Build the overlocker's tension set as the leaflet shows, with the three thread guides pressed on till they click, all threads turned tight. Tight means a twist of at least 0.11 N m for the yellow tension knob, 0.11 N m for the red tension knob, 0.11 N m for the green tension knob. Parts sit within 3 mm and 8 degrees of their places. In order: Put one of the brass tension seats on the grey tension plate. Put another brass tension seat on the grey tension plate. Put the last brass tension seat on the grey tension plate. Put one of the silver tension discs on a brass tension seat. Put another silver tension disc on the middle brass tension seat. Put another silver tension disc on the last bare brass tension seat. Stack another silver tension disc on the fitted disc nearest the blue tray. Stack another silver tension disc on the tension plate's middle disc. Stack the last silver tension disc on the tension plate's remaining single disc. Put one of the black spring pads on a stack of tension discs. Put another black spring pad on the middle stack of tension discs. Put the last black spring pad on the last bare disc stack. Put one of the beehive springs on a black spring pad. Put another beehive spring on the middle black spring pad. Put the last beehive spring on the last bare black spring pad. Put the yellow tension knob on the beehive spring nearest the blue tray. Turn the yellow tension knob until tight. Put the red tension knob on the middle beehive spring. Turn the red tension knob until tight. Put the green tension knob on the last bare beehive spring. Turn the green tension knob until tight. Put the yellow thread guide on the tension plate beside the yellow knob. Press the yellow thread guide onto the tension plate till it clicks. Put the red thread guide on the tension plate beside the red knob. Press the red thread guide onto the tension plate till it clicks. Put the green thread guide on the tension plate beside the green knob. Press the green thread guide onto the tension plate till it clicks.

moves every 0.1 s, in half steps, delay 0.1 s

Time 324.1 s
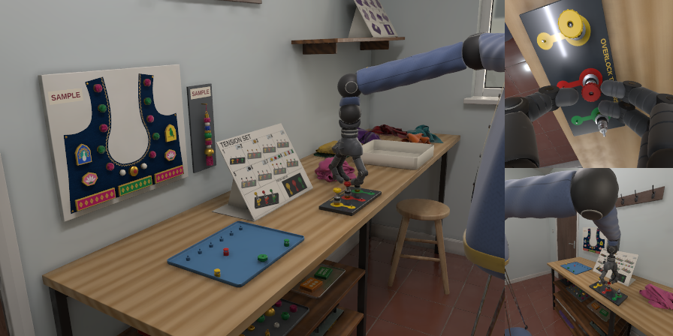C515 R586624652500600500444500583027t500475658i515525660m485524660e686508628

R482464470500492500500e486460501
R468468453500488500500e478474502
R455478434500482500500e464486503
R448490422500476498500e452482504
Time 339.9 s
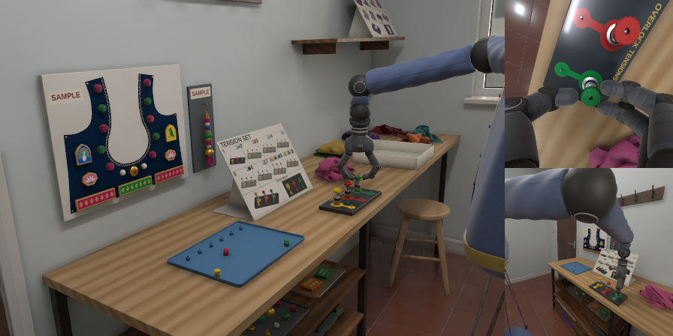C515 R599627670500600500401500517027t500474658i515524660m485524660e694511627

R498496498500406500500
R500498498500406500500
R498496500500408500500e490492503
R498496500500408500500
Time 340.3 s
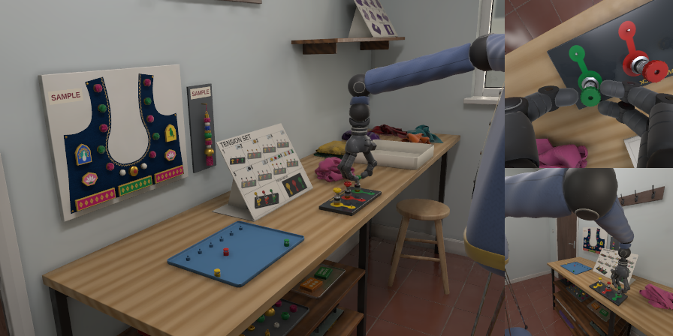C515 R599627670500600500410500455027t500474658i515524660m485524660e693510627

R498494498502406500500
R500494498502406500500e494488502
R500496498500406500500
R498496498500406500500
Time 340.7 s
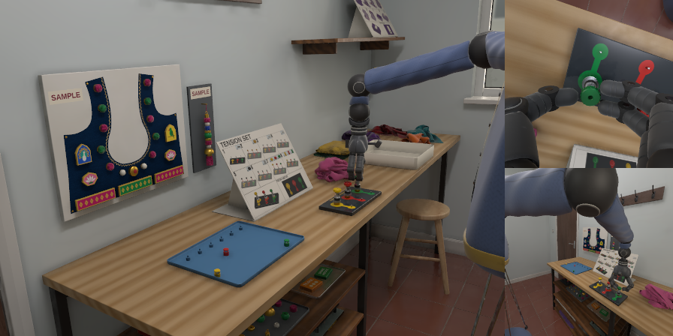C515 R599627671500600500470500405027t500474658i515524660m485524660e692507627

R498498496500408500500
R498496496500406500500e490490501
R498496496500404500500
R498494496500402500500
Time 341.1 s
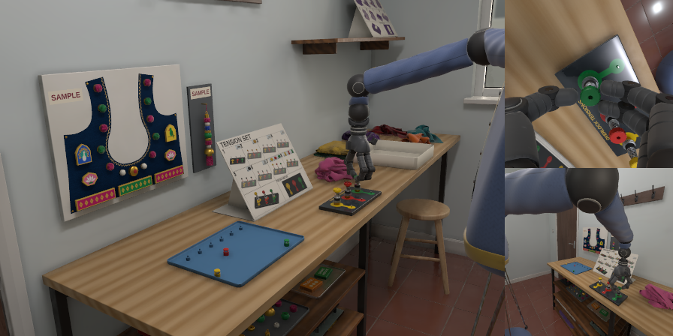C515 R598627671500600500540500408027t500474658i515524660m485524660e690504627

R498494496500402500500e490486501
R498496496500402500500
R500496496500402500500
R500496496500402500500
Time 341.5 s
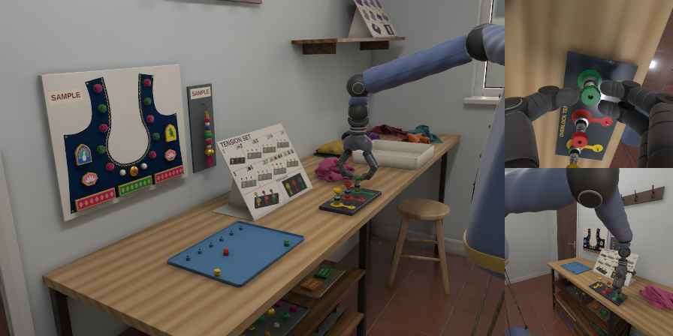C515 R598627670500600500592500460027t500474658i515524660m485524660e689501627

R500496494500404500500e490488501
R500498494500404500500
R500496496500402502500
R502496494500402502500e494486500
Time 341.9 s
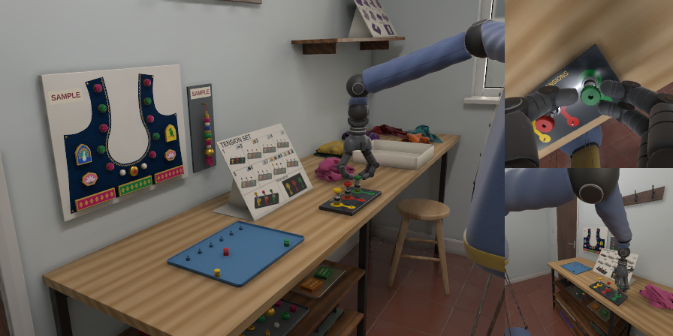C515 R598627670500600500594500533027t500474658i515524660m485524660e688498627

R502496496500428500500
R502494496502468500500
hold
R500496498
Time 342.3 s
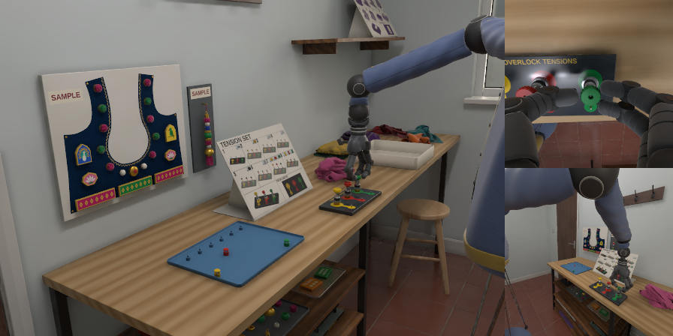C515 R598627670500600500566500576027t500474658i515524660m485524660e688496627

hold
hold
Rt500505500i500496500m500496500
hold
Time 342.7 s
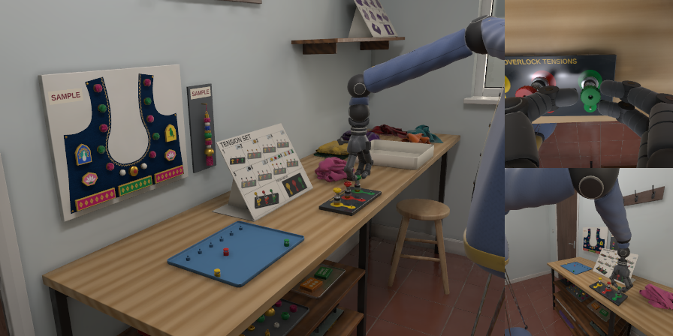C515 R598627670500600500566500575026t500475658i515524660m485524660e688496627

Rt500505500i500496500m500496500
Rt500498500i500496500m500496500
Ri500499500m500496500
Rt500499500m500501500
Rt500503499i500499499m500499499
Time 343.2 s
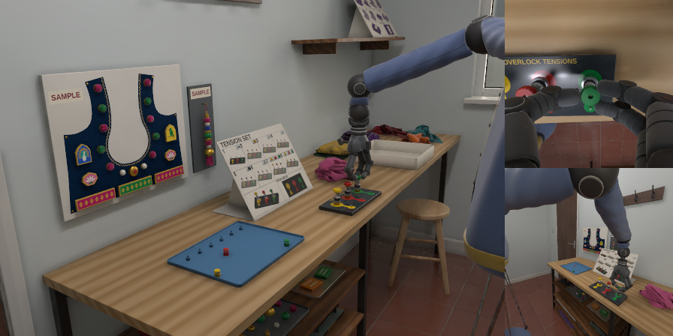C515 R598627670500600500566500575020t500477658i515519660m485519660e688496627

Rt500504499i500498499
R500496496500510500500t500502499i500499499
R500496498500546500500t500502499
R500496500500580500500t500502499i500498499m500498499
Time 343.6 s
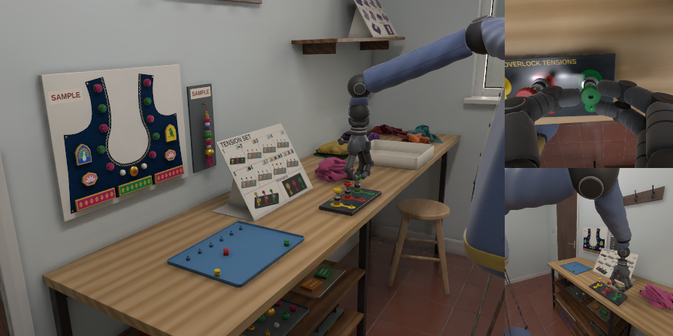C515 R598627670500600500571500570018t500479658i515519659m485519660e688496627

R500498498500596500500t500503499i500497499e496514502
R500496498500598500500m500497499
R500496500500598500500
R500498500500598500500i500497499
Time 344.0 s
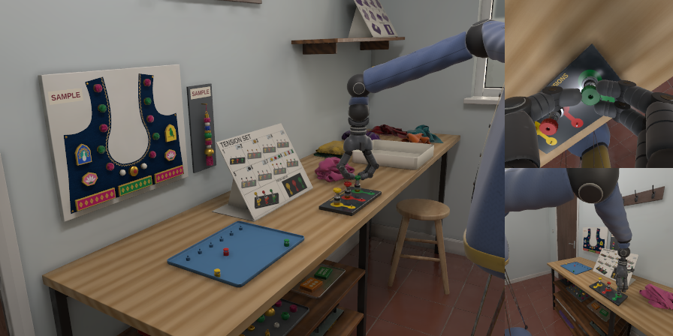C515 R598627670500600500600500506017t500479658i515519659m485518659e689499627

R500496500500598500500t500505498i500496499m500496499
R502496500500598500500e494512502
R502496500500598500500
R502498500500596500500
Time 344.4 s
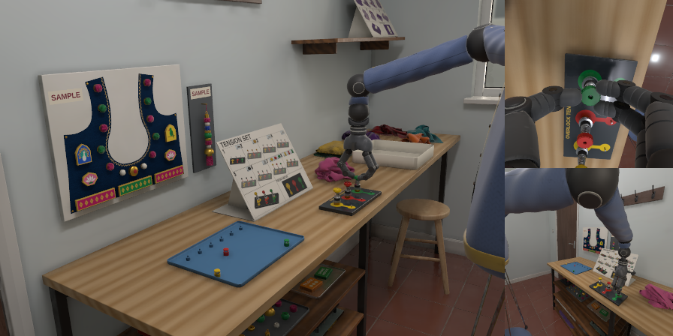C515 R598627671500600500577500436016t500480658i515518660m485518660e690502627

R504498498500596500500i500496498
R504496498500596498500e496512502
R504498498500596498500
R502498498500594500500
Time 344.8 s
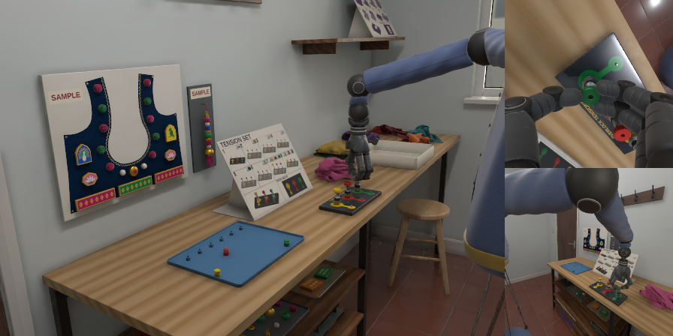C515 R598627671500600500514500401016t500480658i515518660m485518660e691505627

R504498496500594500500e500514500
R504496496500594500500
R504496496500594500500
R504498496500594500500e500512500
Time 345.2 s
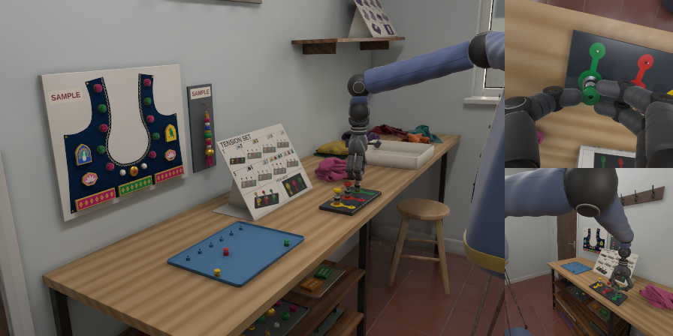C515 R599627671500600500445500416016t500480658i515518659m485518660e692508627

R502498496500594500500
R502496494500592500500
R502498494500592500500e500510502
R502498494500594500500
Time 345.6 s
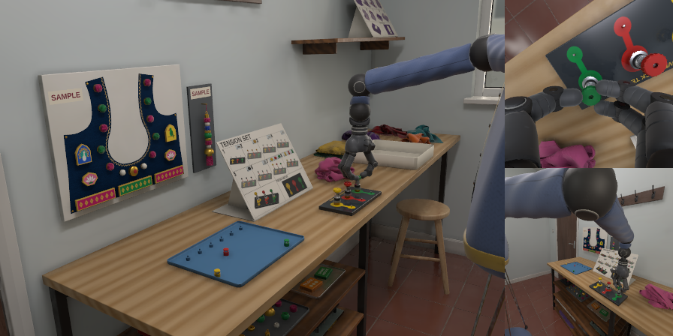C515 R599627671500600500404500472016t500480658i515518660m485518660e693510627

R500496494500594500500
R500498494500594500500
R500498494500594500500e496508502
R500496494500594500500
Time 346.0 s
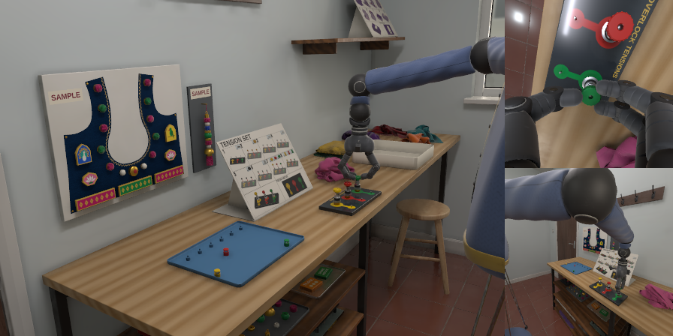C515 R599627670500600500410500543016t500480658i515518659m485518660e694512627

R500496494500592500500
R500498496500592500500
R498498496500594500500e496508500
R498498496500594500500
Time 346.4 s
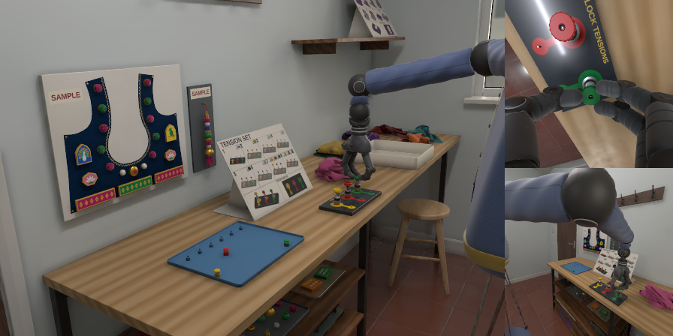C515 R599627670500600500451500587016t500480658i515518660m485518660e694514627

R498496496500576500500
R500498496500538500500
hold
hold
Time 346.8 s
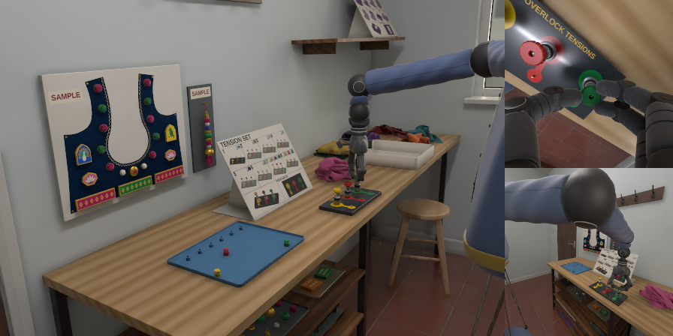C515 R599627670500600500502500600015t500480658i515518659m485518660e694515627

Rt500503499i500496499
Rt500501500i500499500m500498500
Rt500499500i500501500m500501500
Rt500498500i500502500m500502500
Rt500497500i500503500m500503500
Rt500496500i500504500m500504500
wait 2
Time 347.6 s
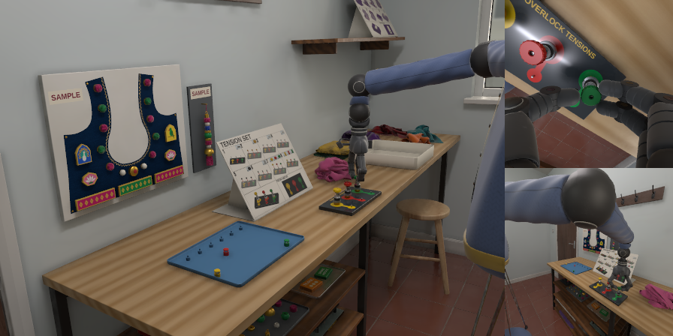C515 R599627670500600500502500600024t500476658i515522660m485522660e694515627

R500494498500496500500
R500494498500464500500m500501500
R502496496500428500500e494494502
R502496496502410500500t500500501
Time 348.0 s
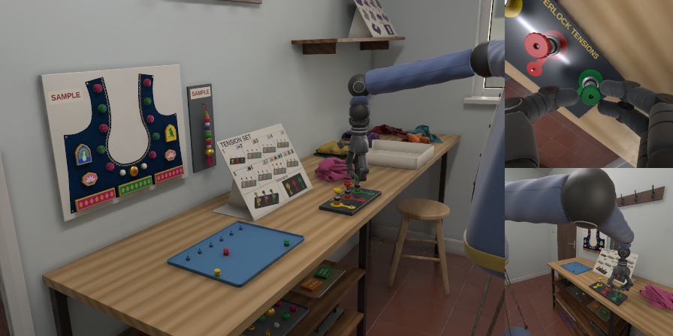C515 R599627670500600500483500598026t500475658i515524660m485523660e694515627

R502496498502408500500
R502498498500406500500e494496502
R502496500500406500500
R500494500500406500500
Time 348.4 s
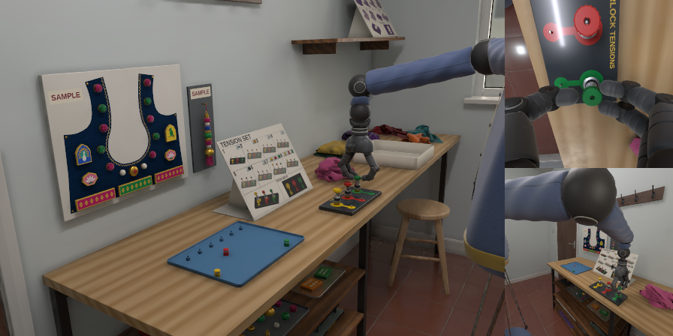C515 R599627670500600500429500570026t500475659i515524660m485524660e694513627

R502496500500406500500e492490503
R500496500500408500500
R500494500500408500500
R500498498500406500500
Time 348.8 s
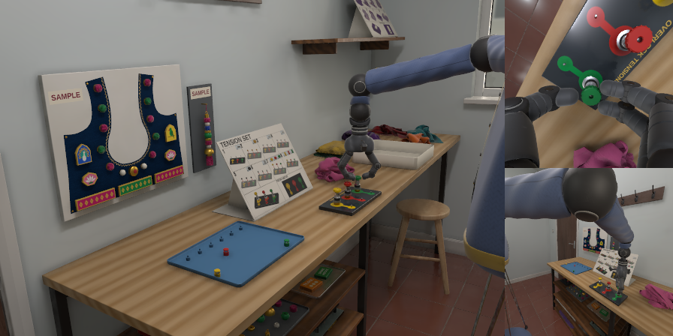C515 R599627670500600500400500506026t500475659i515524660m485524660e693511627

R500498500500406500500e490490503
R498496500500406500500
R498494500500406500500
R498496498500406500500
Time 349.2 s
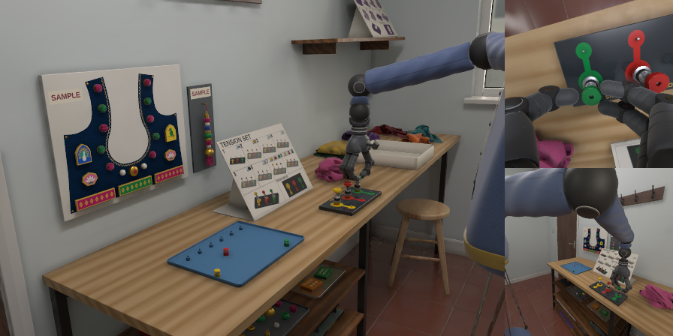C515 R599627671500600500427500432026t500475659i515524660m485524660e692508627

R498496498500408500500e492490503
R498496498500408500500
R496494498500406500500
R498496496500406500500
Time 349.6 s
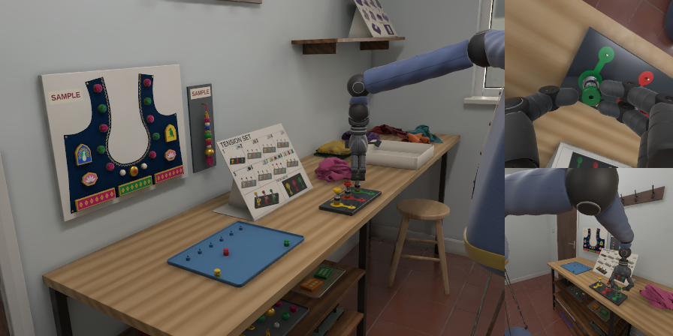C515 R599627671500600499489500401026t500475659i515524660m485524660e691506627

R498496496500406502500e494488502
R498496496500404502500
R498496496502402500500
R500498496502402500500
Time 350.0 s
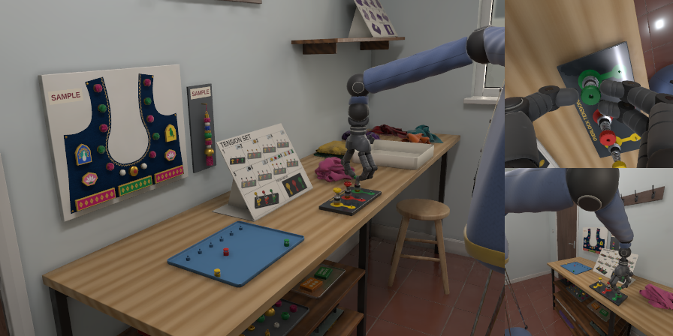C515 R598627671500600499558500419026t500475659i515524660m485524660e690504627

R498496496500402500500e488488501
R498494496500404500500
R498494494500404500500
R500496494500402500500e488490501
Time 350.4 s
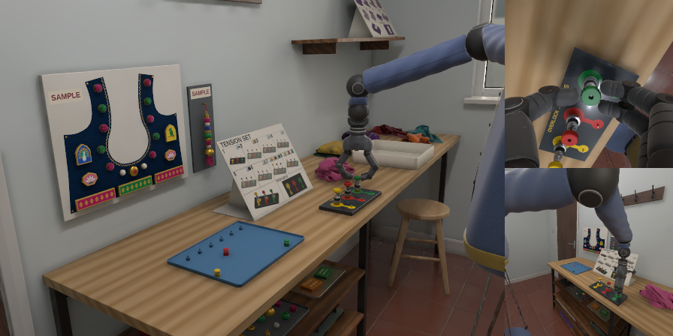C515 R598627670500600500598500480026t500475659i515524660m485524660e689501627

R502496496500402500500
R502496496500402500500
R502496494500402500500e488488501
R502496494500416500500
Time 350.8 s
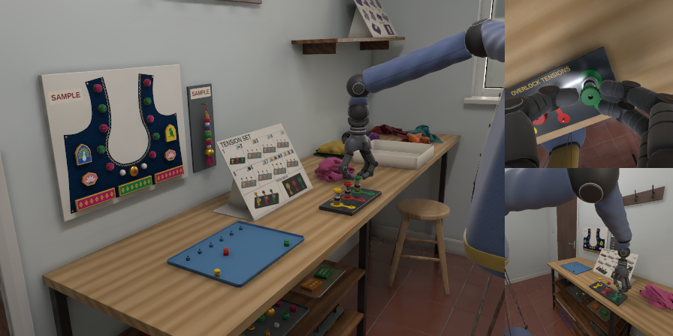C515 R598627670500600500590500544026t500475659i515524660m485524660e688499627

R500494496500454500500
R500496496500486500500
hold
hold
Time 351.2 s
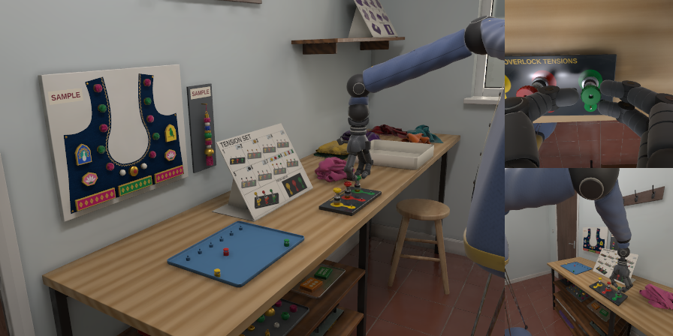C515 R598627670500600500566500575026t500475659i515524660m485524660e688496627

Rt500505500i500495500m500495500
hold
Rm500495500
Rt500499500i500501500m500495500
Ri500499500m500499500
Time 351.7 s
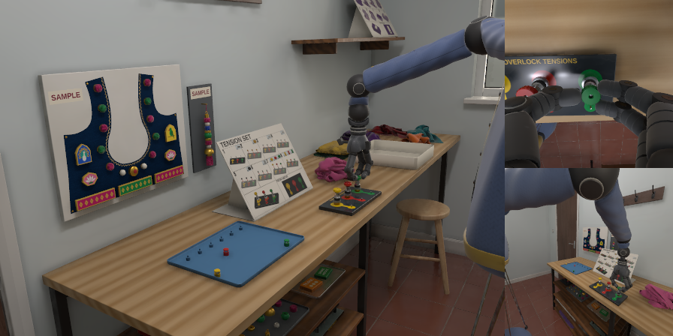C515 R598627670500600500566500575018t500479659i515520660m485519660e688496627

Rt500501498i500498499m500499499
Rt500503498i500497499m500498498
Rt500502499m500499499
R500496498500512500500m500499499
R498496498500548500500t500502499i500497499m500498499
R498496498500582500500e496512502
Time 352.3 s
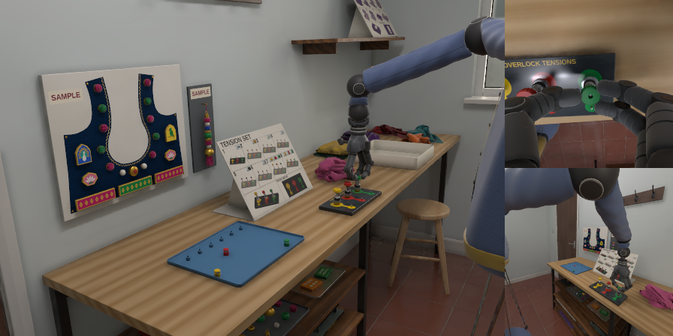C515 R598627670500600500569500573018t500479658i515519660m485519660e688497627

R500496500500596500500
R500496500502598500500t500503499i500497499m500497499
R500498500502598500500
R500496500500598500500e496516502
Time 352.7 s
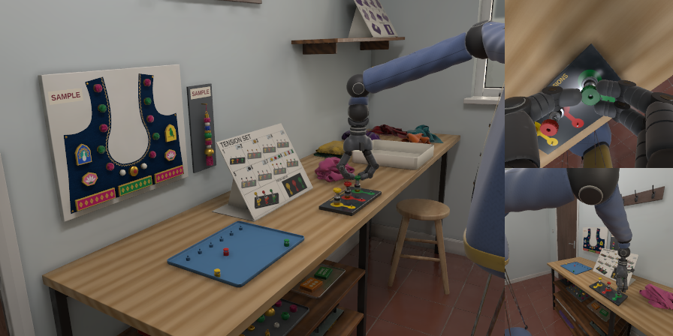C515 R598627670500600500599500513017t500479658i515519660m485518659e689500627

R500496500500598500500t500504499i500496499m500496499
R500498500500598500500
R502498500500598500500t500504498i500495498e496512502
R504498498500598500500m500495498
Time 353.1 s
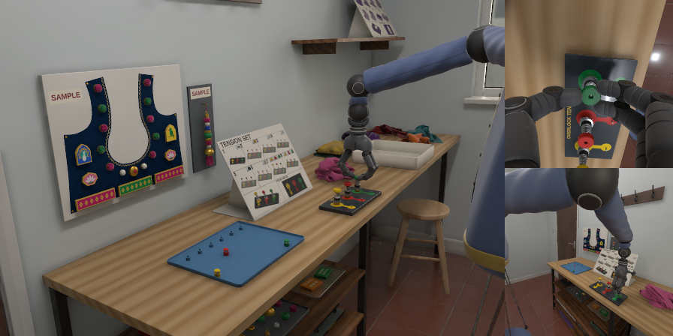C515 R598627671500600500576500435016t500480658i515518660m485518660e690503627

R502498498500598500500
R504498498500596498500t500504499
R504498498500594498500
R504498498500594500500
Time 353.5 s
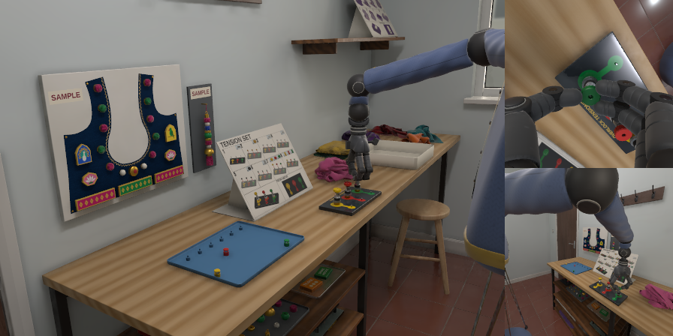C515 R598627671500600500521500402015t500480658i515518660m485518660e691506627

R504498498500594500500e500508500
R504498496500594500500
R502498496500594500500
R502498496500594500500
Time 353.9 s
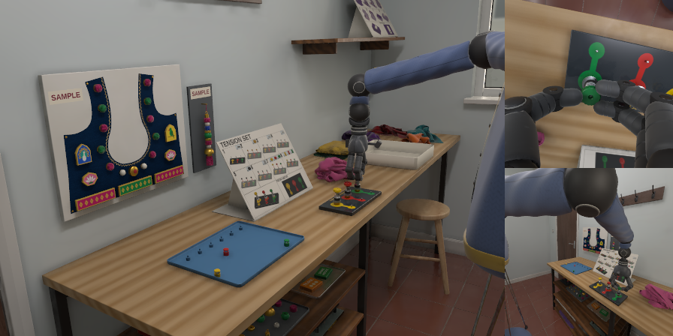C515 R599627671500600500451500413015t500480658i515518660m485518660e692508627

R504498496500594500500
R502498494500592500500e498506502
R502498494500592500500
R502498494500594500500
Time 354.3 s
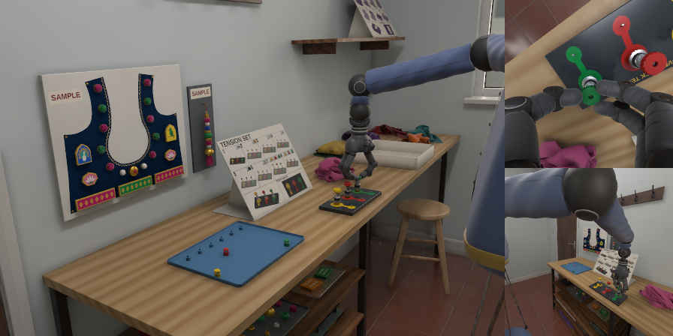C515 R599627671500600500403500474015t500480658i515518660m485518660e693510627

R502500494500594500500
R502498494500594500500
R500498494500594500500e494506503
R500500494500594500500
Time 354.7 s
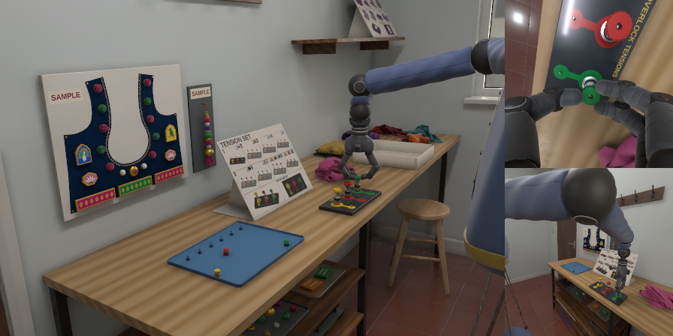C515 R599627670500600500410500544015t500480658i515518660m485518660e694513627

R500498494500592500500
R500498496500592500500
R500498496500594500500e494508502
R498500496500594500500
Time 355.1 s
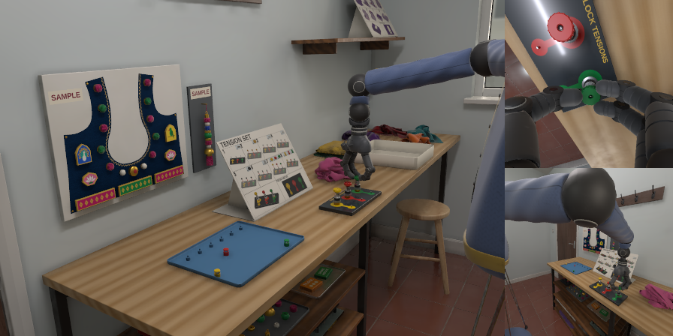C515 R599627670500600500453500588015t500480658i515518660m485518660e694514627

R498500496500572500500
R500498496500534500500
hold
hold
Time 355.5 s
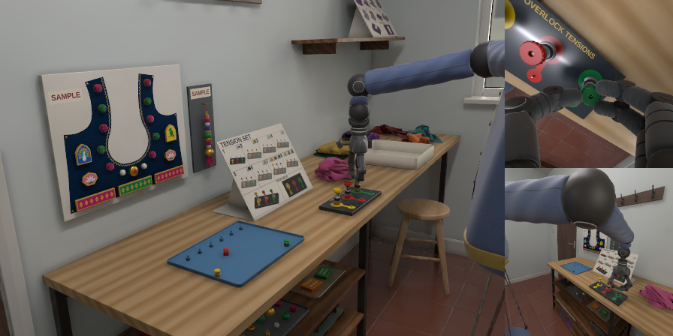C515 R599627670500600500503500600015t500480658i515518660m485518660e693515627

Rt500503499i500497499m500497499
Rt500501500i500499500m500499500
Rt500499500i500501500m500501500
Rt500498500i500502500m500502500
Rt500497500i500503500m500503500
Rt500496500i500504500m500504500
hold
R500496496
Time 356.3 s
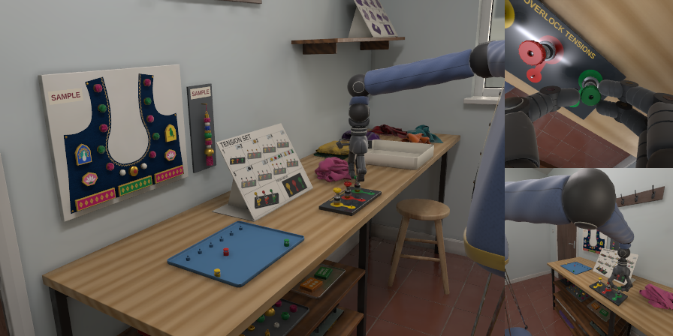C515 R599627670500600500502500600022t500477658i515522660m485521660e693515627

Ri500501500m500502500
hold
R500496498500494500500
R500496498500462500500
R502496498500426500500e496492500
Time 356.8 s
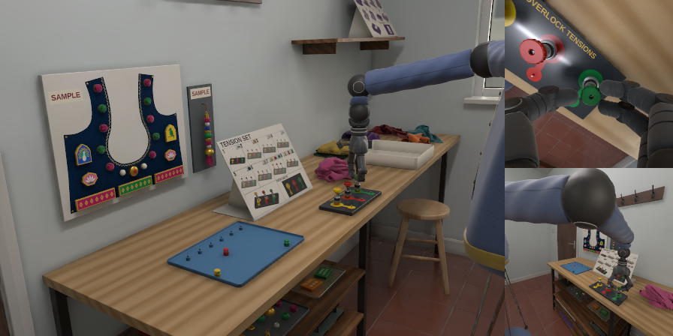C515 R599627670500600500496500600027t500475658i515523660m485524660e694515627

R502496496500408502500
R502496496500406502500
R502496498502406500500
R502496500502406500500
